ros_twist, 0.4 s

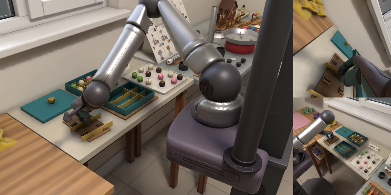R 514 63 787, 5 -28 -96, 96 -24 12, 0, tips 15 38 125, 24 54 126, 6 54 126, -10 40 66, -22 39 59. Camera -114 718 1430, 42 -74 -52, -86 -50 2

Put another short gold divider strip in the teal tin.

twist: {linear: {x: -0.001, y: -0.001, z: 0.063}, angular: {x: 0.00, y: 0.00, z: 0.02}}
gripper: {position: 0.000}
thumb: {thumb_x: 0.011, thumb_y: 0.075, thumb_z: -0.045}
index: {index_x: -0.010, index_y: -0.037, index_z: -0.021}
middle: {middle_x: -0.003, middle_y: -0.032, middle_z: -0.023}
ring: {ring_x: 0.000, ring_y: 0.001, ring_z: -0.006}
little: {little_x: 0.001, little_y: 0.004, little_z: -0.003}
